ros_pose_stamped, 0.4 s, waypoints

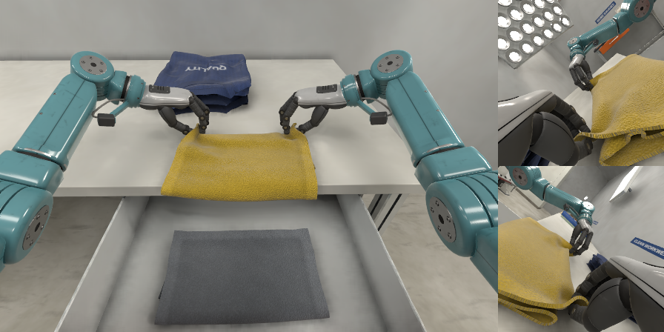R 746 -101 825, 10 37 -92, 23 90 38, 2, tips 16 41 122, 21 57 124, 4 59 124. L 742 124 826, 11 -37 -92, -25 89 -39, 4, tips 15 -41 121, 21 -59 124, 4 -61 123. Base. Head 0 41. Camera 267 0 1134, 75 0 -66, 0 -100 0
right_pose: {position: {x: 0.7457, y: -0.1014, z: 0.8248}, orientation: {x: 0.124, y: 0.973, z: 0.192, w: 0.025}}
right_gripper: {position: 0.0016}
right_thumb: {thumb_x: 0.0164, thumb_y: 0.0410, thumb_z: 0.1217}
right_index: {index_x: 0.0206, index_y: 0.0566, index_z: 0.1238}
right_middle: {middle_x: 0.0042, middle_y: 0.0587, middle_z: 0.1238}
left_pose: {position: {x: 0.7423, y: 0.1244, z: 0.8263}, orientation: {x: -0.134, y: 0.971, z: -0.196, w: 0.029}}
left_gripper: {position: 0.0037}
left_thumb: {thumb_x: 0.0155, thumb_y: -0.0409, thumb_z: 0.1210}
left_index: {index_x: 0.0209, index_y: -0.0587, index_z: 0.1237}
left_middle: {middle_x: 0.0043, middle_y: -0.0606, middle_z: 0.1234}
base: {forward: 0.0000, left: 0.0000, turn_left: 0.000}
head: {pan: 0.001, tilt: 0.720}

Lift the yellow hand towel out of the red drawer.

right_pose: {position: {x: 0.7449, y: -0.1056, z: 0.8241}, orientation: {x: 0.123, y: 0.971, z: 0.203, w: 0.028}}
right_gripper: {position: 0.0000}
right_thumb: {thumb_x: 0.0164, thumb_y: 0.0492, thumb_z: 0.1189}
right_index: {index_x: 0.0209, index_y: 0.0483, index_z: 0.1211}
right_middle: {middle_x: 0.0042, middle_y: 0.0557, middle_z: 0.1228}
left_pose: {position: {x: 0.7416, y: 0.1289, z: 0.8262}, orientation: {x: -0.134, y: 0.971, z: -0.196, w: 0.029}}
left_gripper: {position: 0.0005}
left_thumb: {thumb_x: 0.0165, thumb_y: -0.0470, thumb_z: 0.1191}
left_index: {index_x: 0.0202, index_y: -0.0518, index_z: 0.1222}
left_middle: {middle_x: 0.0043, middle_y: -0.0583, middle_z: 0.1234}
base: {forward: 0.0001, left: 0.0001, turn_left: 0.000}
head: {pan: 0.001, tilt: 0.723}
